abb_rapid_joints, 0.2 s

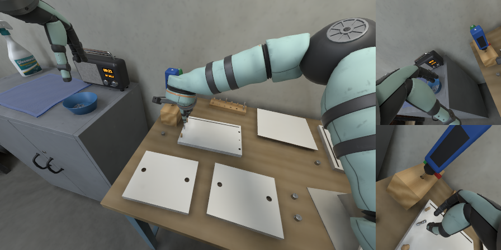R joints 124 46 -115 95 -125 80 -94, 599 -135 76, 0 -1 -100, 86 -51 1, 9, tips 12 24 105, 13 55 105, 5 37 62. L joints 118 61 -61 99 124 -119 104, 523 124 316, 0 0 -100, -100 0 0, 81, tips 13 10 103, 18 -89 104, 3 -90 105. Torso joints 195. Base. Head -14 32. Camera 179 -22 440, 71 -20 -68, -24 -97 5
T_ROB_R: MoveAbsJ [124.3,45.8,-115.1,95.1,-124.7,80.0,-94.5], vmax, fine, tool0;
T_ROB_R: g_MoveTo 9.0;
T_ROB_R: Set_thumb [12.3,24.1,104.6];
T_ROB_R: Set_index [12.9,54.5,105.1];
T_ROB_R: Set_middle [5.4,36.9,62.0];
T_ROB_L: MoveAbsJ [117.6,61.2,-61.4,99.1,124.3,-118.8,103.9], vmax, fine, tool0;
T_ROB_L: g_MoveTo 80.6;
T_ROB_L: Set_thumb [12.7,10.3,103.3];
T_ROB_L: Set_index [17.8,-89.0,104.3];
T_ROB_L: Set_middle [3.4,-89.5,105.2];
Set_torso [195.0];
Set_base [0.0,0.0,0.0];
Set_head [-14.0,32.3];

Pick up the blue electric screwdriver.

T_ROB_R: MoveAbsJ [124.4,45.8,-115.1,95.3,-124.8,80.1,-94.3], vmax, fine, tool0;
T_ROB_R: g_MoveTo 8.8;
T_ROB_R: Set_thumb [12.5,24.6,104.6];
T_ROB_R: Set_index [12.5,54.1,105.1];
T_ROB_R: Set_middle [5.4,36.9,62.2];
T_ROB_L: MoveAbsJ [117.7,61.5,-61.4,99.4,124.4,-118.8,104.1], vmax, fine, tool0;
Set_base [-3.3,7.3,-2.9];
